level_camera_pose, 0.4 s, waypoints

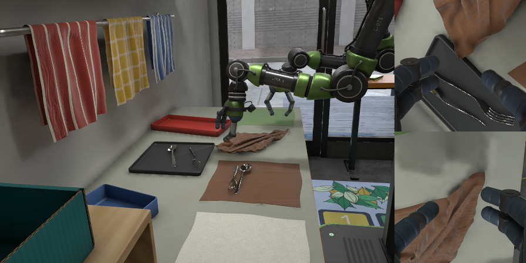R 325 429 1414, -4 99 -16, 94 -2 -34, 44, tips 0 -32 145, 12 30 147, -12 30 147. L 69 421 1188, -33 85 42, 24 50 -83, 44, tips 0 31 146, 12 -30 147, -12 -30 147. Base. Camera 515, -2 33 94, 100 6 0
R581607604496599484594498466044t500500500i500500500m500500500 L517605547467585542524550417044t500500500i500500500m500500500 B500500500

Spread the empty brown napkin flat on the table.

R566603605497599489592498461044t500499500 L523602544478594525483521404045i500499500m500499500
